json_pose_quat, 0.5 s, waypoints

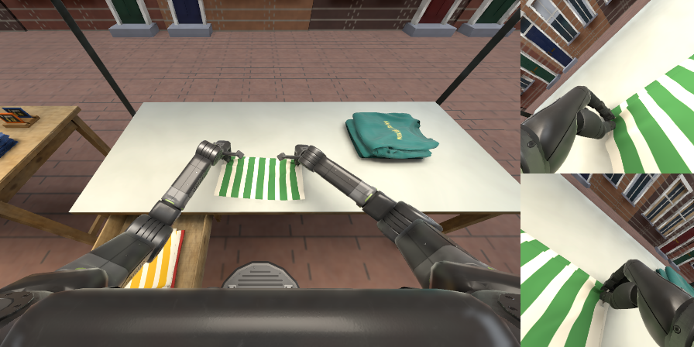R 583 -169 822, 15 -1 -99, 99 -7 15, 0, tips 15 41 125, 19 54 126, 2 48 126, -12 47 121, -28 50 109. L 603 151 824, 15 -1 -99, -99 8 -15, 0, tips 15 -36 125, 20 -50 126, 9 -51 127, -13 -47 121, -27 -49 109. Base. Head 0 54. Camera 68 0 1446, 58 0 -81, 0 -100 0
{"right": {"position": [0.583, -0.169, 0.822], "rotation": [0.055, 0.730, 0.679, 0.051], "gripper": 0.000, "thumb": [0.015, 0.041, 0.125], "index": [0.019, 0.054, 0.126], "middle": [0.002, 0.048, 0.126], "ring": [-0.012, 0.047, 0.121], "little": [-0.028, 0.050, 0.109]}, "left": {"position": [0.603, 0.151, 0.824], "rotation": [0.050, -0.678, 0.731, -0.053], "gripper": 0.000, "thumb": [0.015, -0.036, 0.125], "index": [0.020, -0.050, 0.126], "middle": [0.009, -0.051, 0.127], "ring": [-0.013, -0.047, 0.121], "little": [-0.027, -0.049, 0.109]}, "base": [0.000, 0.000, 0.000], "head": [0.001, 0.942]}

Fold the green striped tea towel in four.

{"right": {"position": [0.555, -0.169, 0.834], "rotation": [0.118, 0.722, 0.673, 0.108], "thumb": [0.019, 0.074, 0.108], "index": [0.020, 0.035, 0.118], "middle": [0.005, 0.038, 0.120], "little": [-0.028, 0.049, 0.109]}, "left": {"position": [0.576, 0.154, 0.835], "rotation": [0.107, -0.671, 0.724, -0.117], "thumb": [0.019, -0.071, 0.108], "index": [0.019, -0.031, 0.116], "middle": [0.005, -0.039, 0.120]}, "base": [0.000, 0.000, 0.001], "head": [-0.001, 0.941]}
